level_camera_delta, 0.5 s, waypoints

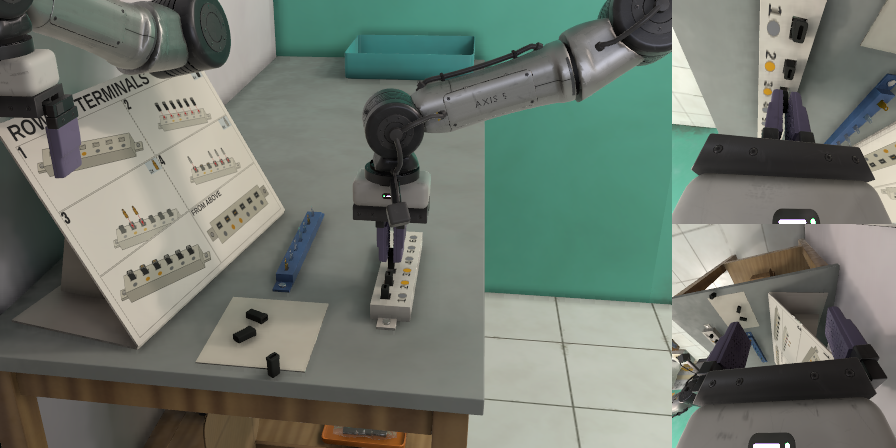R -321 255 714, 0 100 0, -99 0 17, 94. L 63 463 911, 0 100 0, -98 0 18, 8. Camera 519, -1 42 91, 100 2 0

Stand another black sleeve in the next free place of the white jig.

R500500500500500500500 L500506500500500500492
